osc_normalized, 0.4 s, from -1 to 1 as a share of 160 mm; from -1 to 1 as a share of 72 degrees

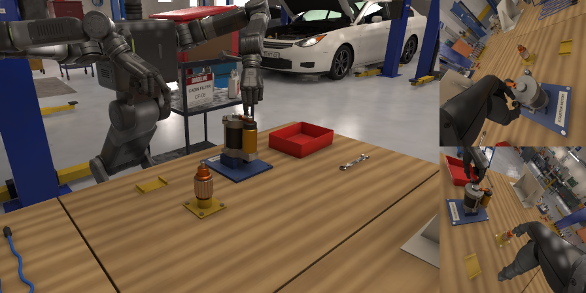R 403 -245 1081, 0 0 -100, 86 50 0, 93, tips 15 -7 124, 23 101 125, 6 101 126, -10 40 66, -21 39 60. L 469 98 997, 0 0 -100, -62 79 0, 10, tips 15 -29 124, 15 -65 125, 7 -43 74, -10 -40 66, -21 -39 60. Base. Camera 1148 -737 1312, -64 66 -39, 72 69 -2

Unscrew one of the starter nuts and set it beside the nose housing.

[0.000, 0.004, 0.001, 0.000, 0.000, 0.000, -0.94, 0.000, 0.000, 0.000, 0.000, 0.000, 0.000, 0.000, 0.000, 0.000, 0.000, 0.000, 0.000, 0.000, 0.000, 0.000, 0.005, 0.004, 0.000, 0.002, 0.003, -0.420, 0.79, 0.000, 0.000, 0.000, 0.000, 0.000, 0.000, 0.000, 0.000, 0.000, 0.000, 0.000, 0.000, 0.000, 0.000, 0.000, 0.000, 0.000, 0.000]
